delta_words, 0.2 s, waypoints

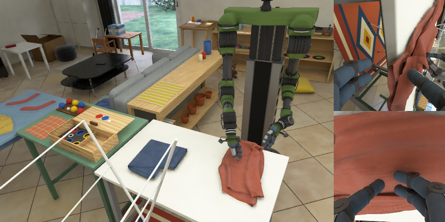R 323 1033 1120, 29 94 -18, 41 5 91, 13, tips 0 -16 146, 12 15 147, -12 14 146. L 526 1062 1246, -66 53 -53, -41 -85 -34, 52, tips 0 35 145, 12 -34 147, -12 -34 146. Base. Camera 1852, -5 52 85, 100 9 0

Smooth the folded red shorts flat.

R right 2 down 2 near 1 tipaway 0 open 1t500500500i500500500m500500500 L left 1 near 1 tipright 1 open 1t500500500i500500500m500500500 B500500500
